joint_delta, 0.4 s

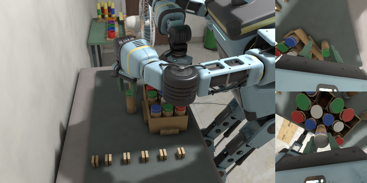R joints 128 5 -101 114 101 -75 56, 317 43 195, 0 0 -100, 76 -65 0, 43. L joints 111 25 -89 88 -90 91 -67, 530 102 182, 0 0 -100, 76 -65 0, 58. Torso joints 450. Base. Camera 475 909 752, 1 -81 -58, -100 1 -3

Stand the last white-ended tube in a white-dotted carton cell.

R452487451498433532519495
